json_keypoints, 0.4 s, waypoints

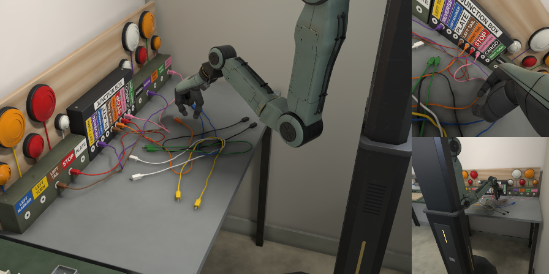R 505 -193 76, -1 -7 -100, 99 -15 0, 10, tips 19 35 149, 21 77 150, 8 52 90, -13 49 80. Base. Camera -56 1116 880, 30 -79 -54, -94 -35 -1
{"arm": {"points": [506.5, -184.0, 195.9, 490.2, -190.3, 76.3, 520.2, -194.8, 76.2], "thumb": [19.5, 35.1, 148.5], "index": [21.1, 76.7, 149.5], "middle": [8.1, 52.5, 90.0], "ring": [-13.5, 48.8, 80.0]}, "base": [0.0, 0.0, 0.000]}

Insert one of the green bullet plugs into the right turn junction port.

{"arm": {"points": [515.5, -140.0, 199.1, 508.3, -166.6, 81.4, 537.2, -158.4, 81.6], "thumb": [19.7, 35.5, 148.5], "index": [20.8, 76.5, 149.4], "middle": [8.1, 52.4, 90.0], "ring": [-13.5, 48.3, 79.3]}, "base": [0.1, 0.0, 0.000]}
